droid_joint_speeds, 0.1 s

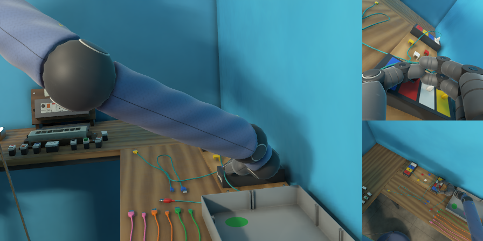R joints 51 51 -81 75 -19 48 100, 823 -222 90, 17 96 -24, 86 -2 52, 0, tips 0 -7 159, 15 4 160, -15 7 161. Torso joints 861. Base. Camera 340 -1481 537, 23 94 -24, 97 -25 -6

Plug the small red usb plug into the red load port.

[0.01, -0.02, -0.05, -0.02, -0.03, -0.07, -0.08, 1.00, 0.000, 0.011, -0.011, 0.000, 0.000, 0.000, 0.000, 0.000, 0.000, -0.001, 0.000, 0.000, 0.00]
